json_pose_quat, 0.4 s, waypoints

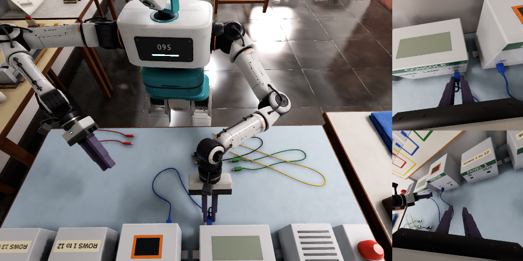R 511 -169 921, 49 56 -67, 1 -77 -64, 30. L 636 187 828, 49 4 -87, 8 -100 0, 16. Base. Camera 781 160 1544, -57 -5 -82, -7 100 -1
{"right": {"position": [0.511, -0.169, 0.921], "rotation": [0.329, -0.909, 0.084, -0.241], "gripper": 0.030}, "left": {"position": [0.636, 0.187, 0.828], "rotation": [0.012, -0.966, -0.038, -0.256], "gripper": 0.016}, "base": [0.000, 0.000, 0.000]}

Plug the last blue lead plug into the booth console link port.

{"right": {"position": [0.512, -0.168, 0.920]}, "left": {"position": [0.652, 0.189, 0.829], "rotation": [0.004, -0.965, -0.037, -0.260], "gripper": 0.000}, "base": [-0.001, 0.000, 0.000]}
